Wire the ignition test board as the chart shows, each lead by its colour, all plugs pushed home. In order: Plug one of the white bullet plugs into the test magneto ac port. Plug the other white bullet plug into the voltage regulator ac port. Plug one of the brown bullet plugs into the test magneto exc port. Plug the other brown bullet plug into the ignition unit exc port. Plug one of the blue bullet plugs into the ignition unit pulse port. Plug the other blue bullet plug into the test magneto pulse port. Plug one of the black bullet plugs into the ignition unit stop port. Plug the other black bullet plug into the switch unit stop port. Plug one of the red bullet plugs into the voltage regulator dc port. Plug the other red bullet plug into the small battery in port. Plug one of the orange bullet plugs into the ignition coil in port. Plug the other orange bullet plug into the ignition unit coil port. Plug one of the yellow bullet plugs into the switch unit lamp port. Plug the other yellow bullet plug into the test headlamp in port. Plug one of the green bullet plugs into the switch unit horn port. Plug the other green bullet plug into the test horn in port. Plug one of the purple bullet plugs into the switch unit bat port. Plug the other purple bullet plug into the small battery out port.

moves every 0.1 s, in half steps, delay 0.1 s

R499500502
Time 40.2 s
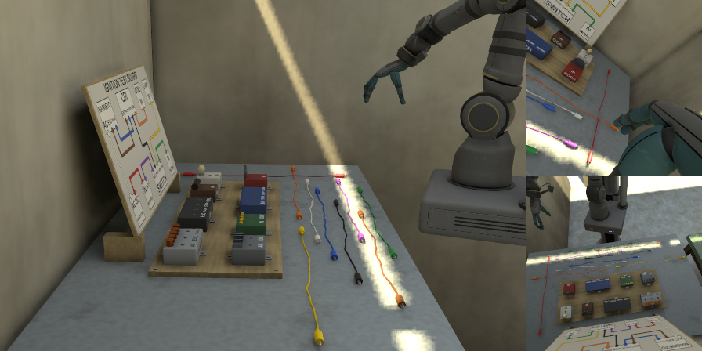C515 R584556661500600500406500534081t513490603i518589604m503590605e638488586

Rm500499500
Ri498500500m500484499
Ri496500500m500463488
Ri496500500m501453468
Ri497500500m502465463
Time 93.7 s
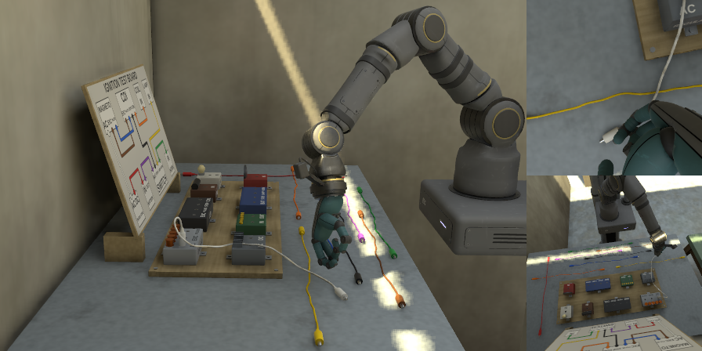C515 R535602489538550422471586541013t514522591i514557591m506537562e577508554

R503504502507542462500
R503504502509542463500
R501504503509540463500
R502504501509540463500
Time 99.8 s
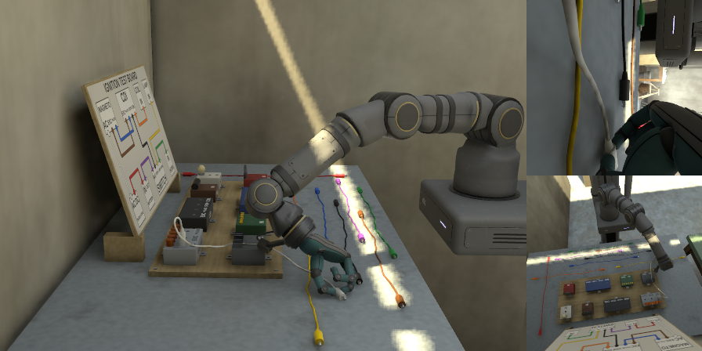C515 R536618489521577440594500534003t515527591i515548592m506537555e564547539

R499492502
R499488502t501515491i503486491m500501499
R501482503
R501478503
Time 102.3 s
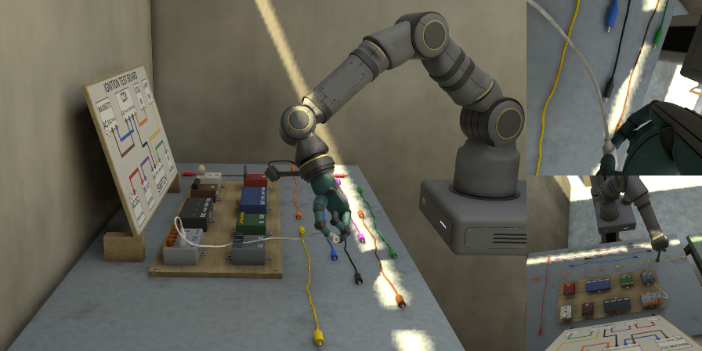C515 R531593494490561421576555533003t515527591i516548592m506538553e578508551

R485466528494488551500
R482468529496486552500
R480472532498486551500
R478474531502486553500
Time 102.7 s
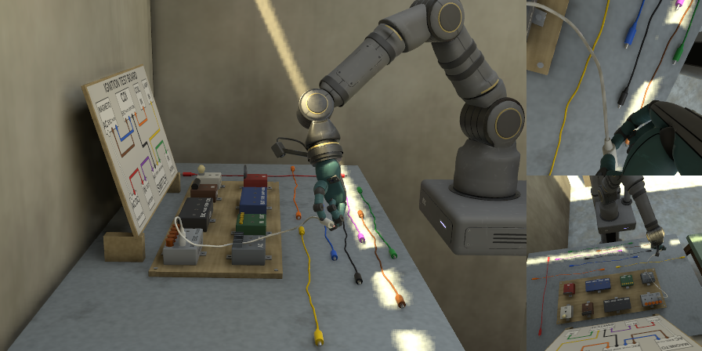C515 R529588498480553418556575535003t515527591i516548592m506538553e586500555

R477478533505486553500
R476480534507484552500
R475484536510484551500
R474488538513484551500
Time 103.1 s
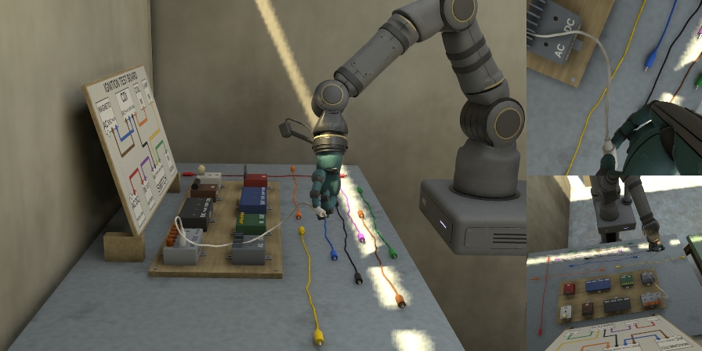C515 R525584502473548416531587539003t515527591i516548592m506538553e592496558

R472492537516484550500
R472494537518486550500
R472496537519486548500
R474498538522486547500
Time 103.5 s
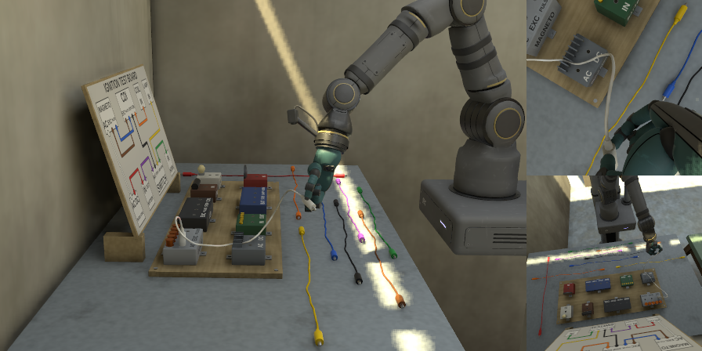C515 R521583508467545417504588547003t515527591i516548592m506538553e597493559

R474500538523486546500
R472500537527486543500
R472502537530486543500
R472502537533486542500
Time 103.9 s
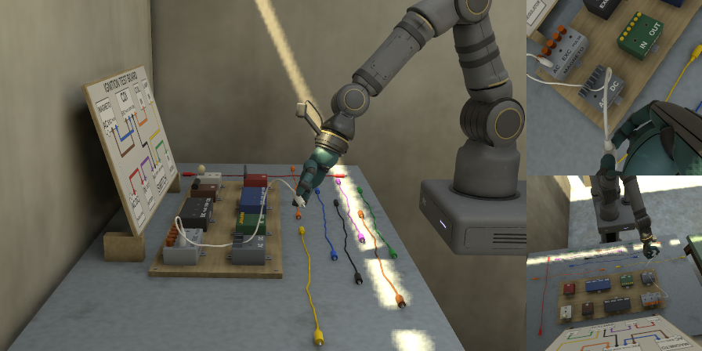C515 R517582513463546419482581555003t515527591i516548592m506538553e599492560

R473504535533486542500
R473506535534488540500
R474508533535488539500
R474508533537490538500
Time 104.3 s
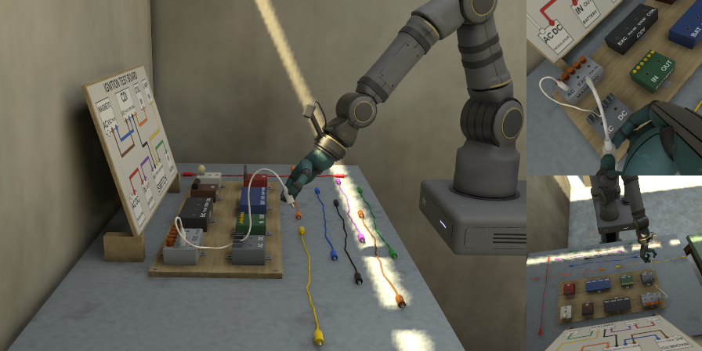C515 R512583519457551425459563566003t515527591i516548592m506538553e601492555

R472510532539490536500
R474514533541490536500
R473518531541492536500
R478524527542492534500t502515492
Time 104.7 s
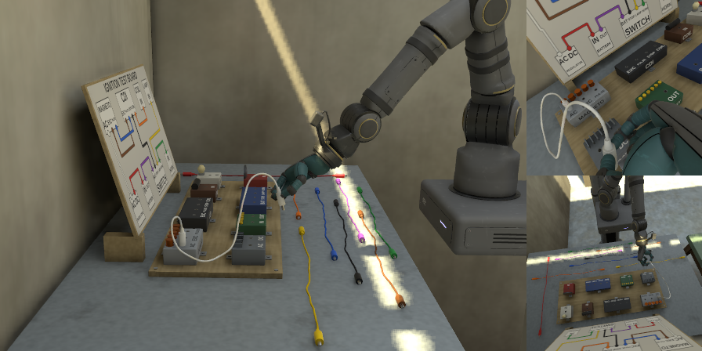C515 R509586524451556433445540573003t515527591i516548592m506538553e603496543

R479530522543494532500
R479542518541494528500
R478550512536496525500
R478550505524498518500
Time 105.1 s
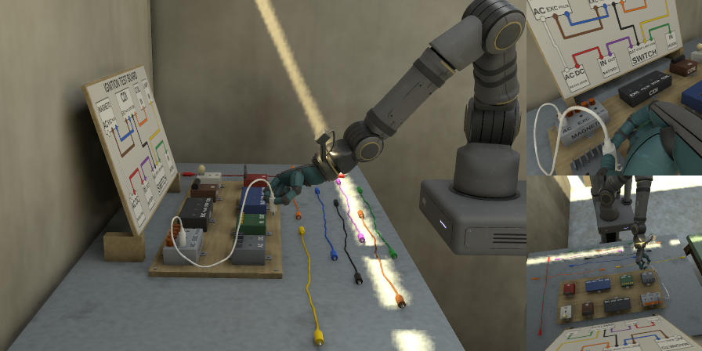C515 R505590527444561444437513577003t515527591i516548592m506538553e604505527

R482544498
R489530498
hold
hold
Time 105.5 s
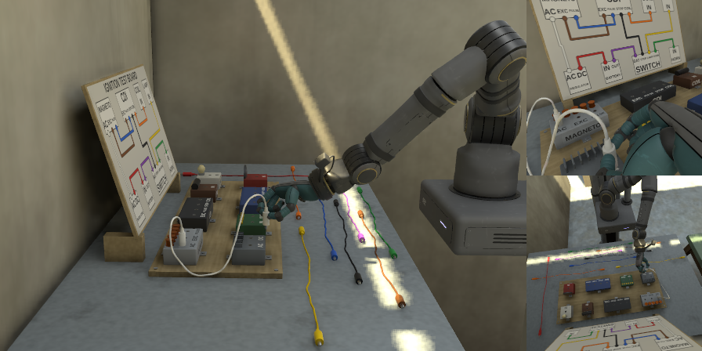C515 R502597528440562450436500577003t515527591i516548592m506538553e603516518

hold
hold
hold
R485500486
R472502470
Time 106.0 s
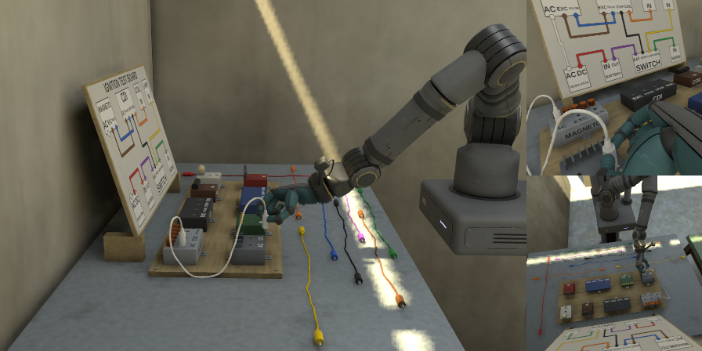C515 R502598528440562450436500577003t515527591i516548592m506538553e602517517

R459506457
R458510454499500502500
R468514465
R480516480
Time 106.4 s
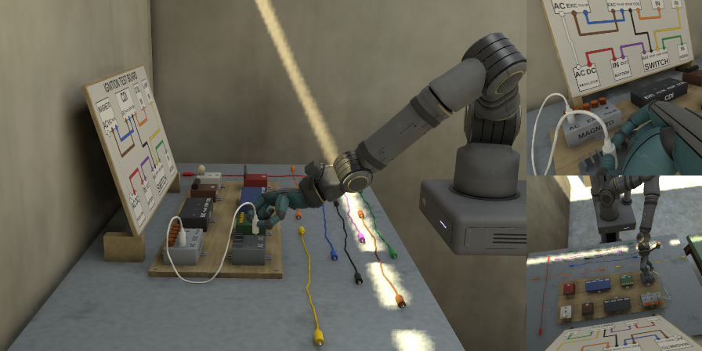C515 R497599522440562450436500577003t515527591i516548592m506538553e601520515

R491516492
R495512497500500500500
R497510501
R499506502
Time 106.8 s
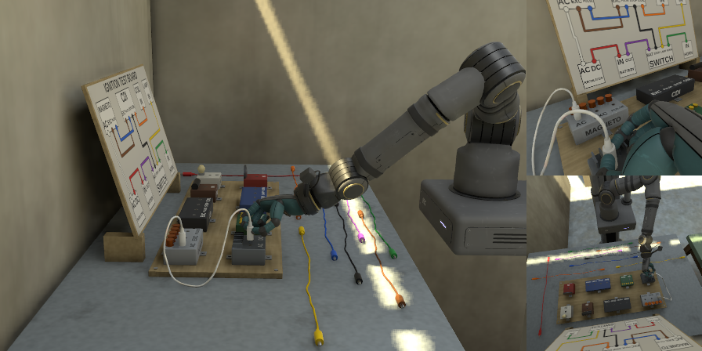C515 R495601519439562450436499577003t515527591i516548592m506538553e600524514

R499504502
hold
R499502502
hold
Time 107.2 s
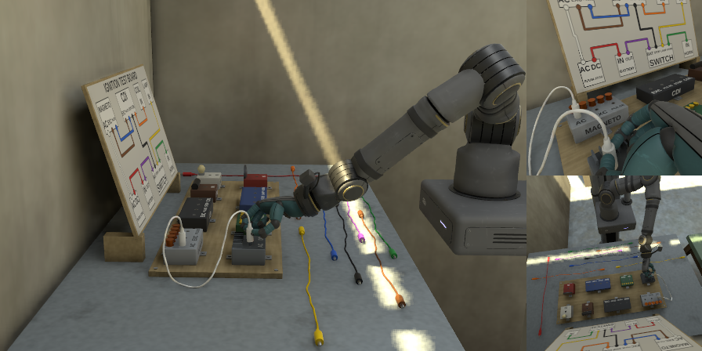C515 R495602519439562450436499577003t515527591i516548592m506538553e600525513

hold
hold
Rt502517490i503484489
Rt503519488i504482487
R499502502t503520487i504481486
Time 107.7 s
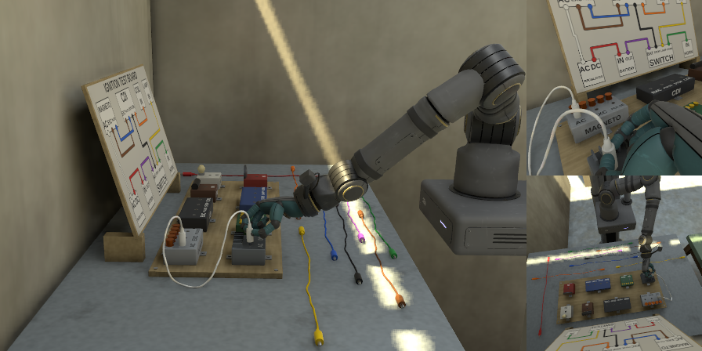C515 R495602519439562450436499577003t515527591i516548592m506538553e600525513

R499504502t503521487i505480486
R500506500
hold
R500508500
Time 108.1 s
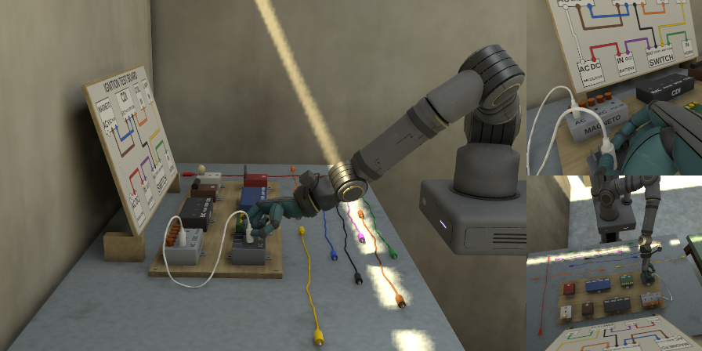C515 R494602520439562450436499577003t516527591i515548592m506538553e599525513

hold
hold
hold
R501506498
hold
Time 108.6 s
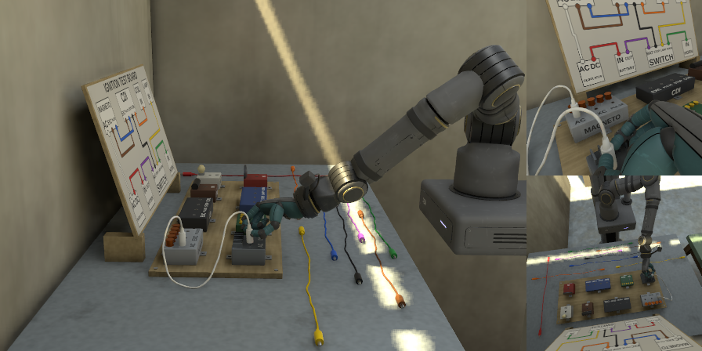C515 R494603520439562450436499577003t517527591i515548592m506538553e599525513

hold
R500506500
Rt501522485i504481486
R500508500
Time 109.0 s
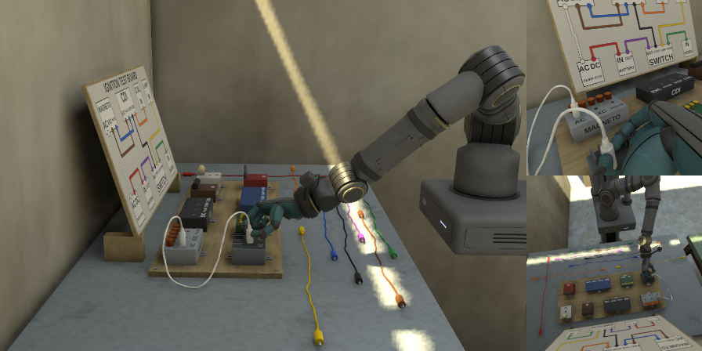C515 R495603520439562450436499577003t517527591i515548592m506538553e599525513

hold
hold
R500508500
hold
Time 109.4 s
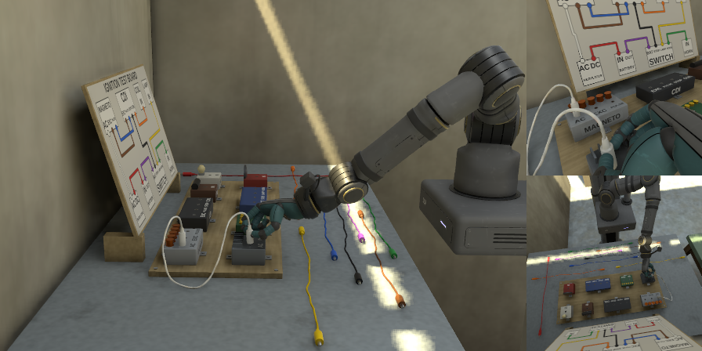C515 R495603520439562450436499577003t517527591i516548592m506538553e599526513

hold
hold
R499504502t500512494i501489494
R499500502t500499500i500499500
Ri498501500
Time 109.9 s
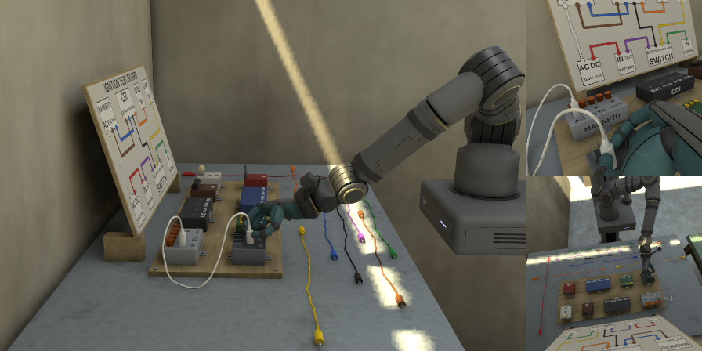C515 R495603519439562450436499577003t517527591i518547592m506538553e599526513

R497494505501500498500t500498500i496502500
R498492503509500489500t500498500i498503500
R497490501518500479500t500497500i499503500
R497488501526500467500t499496500i499505500m500499503
